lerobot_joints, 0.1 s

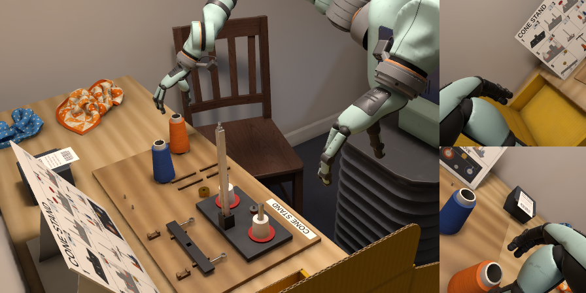R joints 117 93 -132 110 72 -40 78, 509 -406 154, 0 1 -100, 99 -17 0, 55, tips 13 6 105, 20 74 106, 6 73 105. L joints 89 84 -51 113 113 -101 83, 499 268 360, 0 0 -100, -100 0 0, 81, tips 13 10 103, 18 -89 104, 3 -90 105. Torso joints 240. Base. Camera 892 671 747, -36 -76 -54, -88 46 -6
{"right_j1.pos": 116.9, "right_j2.pos": 92.6, "right_j3.pos": -131.5, "right_j4.pos": 110.4, "right_j5.pos": 72.4, "right_j6.pos": -39.8, "right_j7.pos": 78.2, "right_grip.pos": 68, "right_thumb_x.pos": 12.6, "right_thumb_y.pos": 6.0, "right_thumb_z.pos": 104.5, "right_index_x.pos": 19.9, "right_index_y.pos": 74.0, "right_index_z.pos": 105.6, "right_middle_x.pos": 5.6, "right_middle_y.pos": 73.4, "right_middle_z.pos": 104.9, "left_j1.pos": 89.2, "left_j2.pos": 84.2, "left_j3.pos": -51.3, "left_j4.pos": 113.1, "left_j5.pos": 113.3, "left_j6.pos": -100.9, "left_j7.pos": 83.0, "left_grip.pos": 100, "left_thumb_x.pos": 12.7, "left_thumb_y.pos": 10.3, "left_thumb_z.pos": 103.3, "left_index_x.pos": 17.8, "left_index_y.pos": -89.0, "left_index_z.pos": 104.3, "left_middle_x.pos": 3.4, "left_middle_y.pos": -89.5, "left_middle_z.pos": 105.2, "t1.pos": 239.8, "forward.pos": 0.0, "left.pos": 0.0, "turn_left.pos": 0.0}

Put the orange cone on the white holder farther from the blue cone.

{"right_j1.pos": 110.3, "right_j2.pos": 91.6, "right_j3.pos": -127.3, "right_j4.pos": 110.2, "right_j5.pos": 66.8, "right_j6.pos": -39.2, "right_j7.pos": 82.4, "right_grip.pos": 61, "right_thumb_x.pos": 12.6, "right_thumb_y.pos": 7.0, "right_thumb_z.pos": 104.5, "right_index_x.pos": 19.9, "right_index_y.pos": 72.0, "right_index_z.pos": 105.6, "right_middle_x.pos": 5.6, "right_middle_y.pos": 71.4, "right_middle_z.pos": 105.0, "left_j1.pos": 89.3, "left_j2.pos": 84.2, "left_j3.pos": -51.3, "left_j4.pos": 113.1, "left_j5.pos": 113.3, "left_j6.pos": -101.0, "left_j7.pos": 83.0, "left_grip.pos": 100, "left_thumb_x.pos": 12.7, "left_thumb_y.pos": 10.3, "left_thumb_z.pos": 103.3, "left_index_x.pos": 17.8, "left_index_y.pos": -89.0, "left_index_z.pos": 104.3, "left_middle_x.pos": 3.4, "left_middle_y.pos": -89.5, "left_middle_z.pos": 105.2, "t1.pos": 239.4, "forward.pos": 0.0, "left.pos": 0.1, "turn_left.pos": 0.0}
